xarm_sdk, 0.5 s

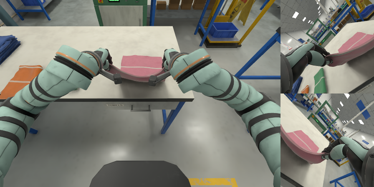R 482 -92 1003, 34 1 -94, 94 0 34, 0, tips 12 32 106, 19 42 106, 4 43 106. L 482 117 1003, 32 0 -95, -95 0 -32, 0, tips 15 -37 104, 20 -49 106, 4 -43 104. Base. Head 0 46. Camera 166 0 1306, 56 0 -83, 0 -100 0
right.set_servo_cartesian([482.3, -92.4, 1003.4, 159.9, -0.3, 90.3])
right.set_gripper_position(0)
right.move_thumb(11.5, 32.1, 105.9)
right.move_index(19.0, 42.0, 105.5)
right.move_middle(3.6, 42.7, 106.1)
left.set_servo_cartesian([482.3, 117.2, 1003.3, -161.6, -0.2, -90.1])
left.set_gripper_position(0)
left.move_thumb(14.8, -37.2, 104.5)
left.move_index(20.3, -48.5, 106.0)
left.move_middle(3.9, -42.8, 103.8)
base.move(0.0, 0.0, 0.0)
head.move(0.0, 45.7)

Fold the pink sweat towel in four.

right.set_servo_cartesian([484.4, -92.8, 1082.6, 169.9, 0.2, 90.0])
right.move_thumb(14.7, 56.7, 96.0)
right.move_index(15.9, 28.0, 99.1)
right.move_middle(3.8, 35.2, 102.0)
left.set_servo_cartesian([484.5, 117.5, 1082.7, -170.6, 0.0, -89.9])
left.move_thumb(15.1, -54.2, 97.0)
left.move_index(17.1, -33.6, 99.8)
left.move_middle(4.1, -39.1, 101.9)
base.move(-0.1, 0.0, 0.0)
head.move(0.0, 45.6)
